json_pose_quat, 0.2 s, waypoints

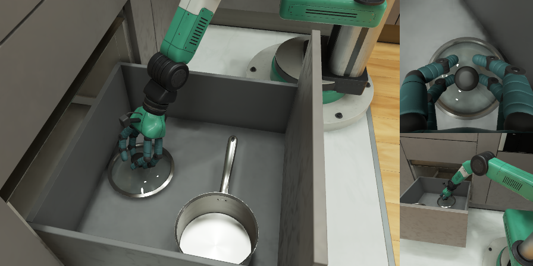R 472 617 60, 30 45 -84, 83 -56 0, 20, tips 18 -19 145, 18 17 144, -18 25 146, -18 -25 146. Camera 195 1094 777, 14 -63 -76, -98 -20 -1
{"arm": {"position": [0.472, 0.617, 0.060], "rotation": [0.135, -0.846, -0.452, -0.250], "gripper": 0.020, "thumb": [0.018, -0.019, 0.145], "index": [0.018, 0.017, 0.144], "middle": [-0.018, 0.025, 0.146], "ring": [-0.018, -0.025, 0.146]}}

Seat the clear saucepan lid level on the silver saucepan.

{"arm": {"position": [0.472, 0.616, 0.060], "gripper": 0.023, "thumb": [0.018, -0.022, 0.146], "index": [0.018, 0.022, 0.146], "middle": [-0.018, 0.021, 0.147], "ring": [-0.018, -0.021, 0.146]}}
